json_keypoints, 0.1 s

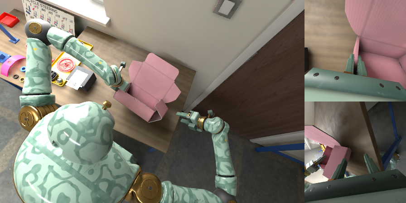R 502 -241 874, 2 71 -71, -3 -71 -71, 52. L 466 124 892, 29 0 -96, -3 -100 -1, 9. Base. Camera 191 -155 1641, 36 12 -93, 53 -84 10
{"right": {"points": [499.5, -325.9, 959.3, 502.9, -215.5, 900.0, 500.4, -266.6, 848.8]}, "left": {"points": [431.6, 124.5, 1006.8, 465.7, 110.0, 891.7, 466.5, 138.9, 891.9]}, "base": [0.0, 0.0, 0.000]}

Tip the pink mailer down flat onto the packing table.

{"right": {"points": [499.5, -326.0, 959.2, 502.9, -215.6, 899.9, 500.4, -266.7, 848.7]}, "left": {"points": [420.9, 125.0, 998.6, 468.9, 113.4, 888.8, 469.6, 133.4, 888.8]}, "base": [0.0, -0.1, 0.000]}
